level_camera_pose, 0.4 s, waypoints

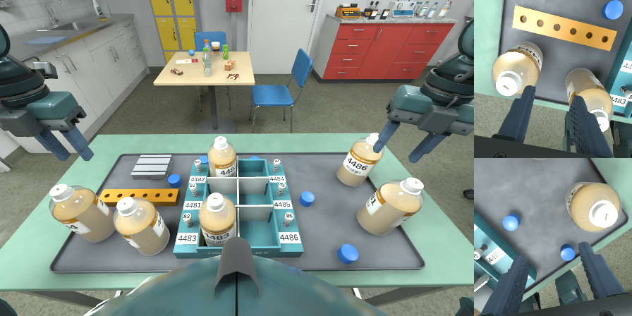R 329 258 279, 0 100 0, 90 0 -44, 54. L -327 256 269, 0 100 0, 100 0 1, 38. Base. Head 0 45. Camera 531, 0 71 71, 100 0 0
R582564320500600500590500456054 L418564317500600500600500501038 B500500500 E500500

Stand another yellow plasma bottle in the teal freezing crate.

R600570314500600500587500451054 B499500500 E502500
